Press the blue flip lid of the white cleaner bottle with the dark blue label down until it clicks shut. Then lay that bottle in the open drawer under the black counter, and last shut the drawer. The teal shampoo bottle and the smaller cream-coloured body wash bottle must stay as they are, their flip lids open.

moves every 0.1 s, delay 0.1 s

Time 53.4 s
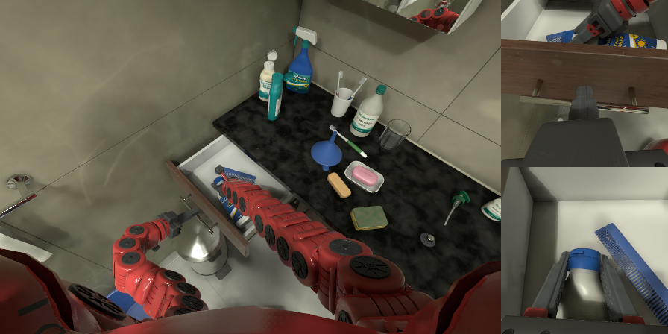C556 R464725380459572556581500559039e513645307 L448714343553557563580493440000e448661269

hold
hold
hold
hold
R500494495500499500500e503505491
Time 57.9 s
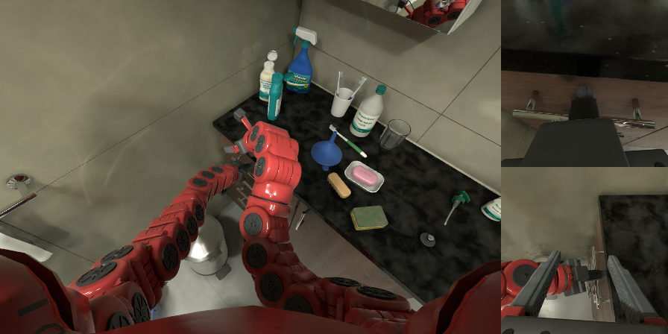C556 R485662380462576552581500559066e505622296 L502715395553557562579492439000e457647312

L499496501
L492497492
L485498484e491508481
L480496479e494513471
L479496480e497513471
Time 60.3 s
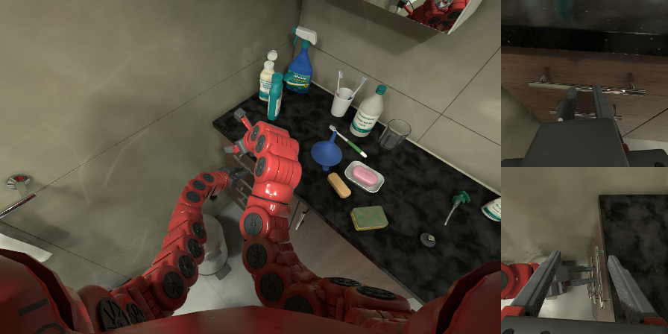C556 R485662380462576552581500559066e505622296 L491712384553558562579493439036e458654294

L475493475500500500536
L481494482
hold
hold
hold
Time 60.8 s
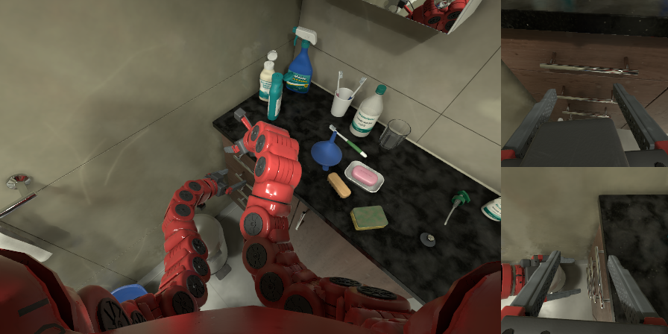C556 R485662380462576552581500559066e505622296 L483710377553558562579493440080e459656288

hold
hold
hold
L500498500
hold
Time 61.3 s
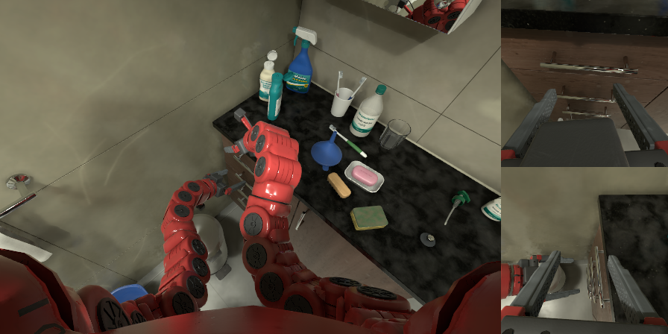C556 R485662380462576552581500559066e505622296 L483710377553558562579493439080e459656288

hold
hold
L500499499
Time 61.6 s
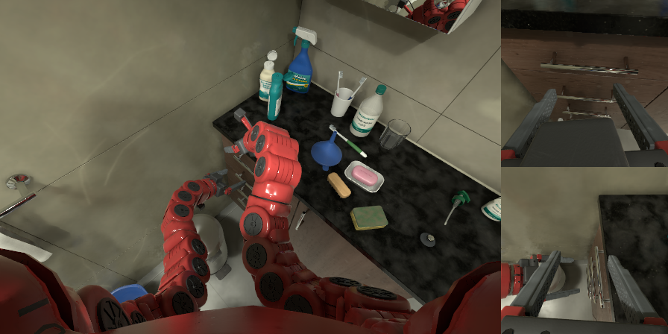C556 R485662380462576552581500559066e505622296 L483710377553558562579493439080e459656288

done
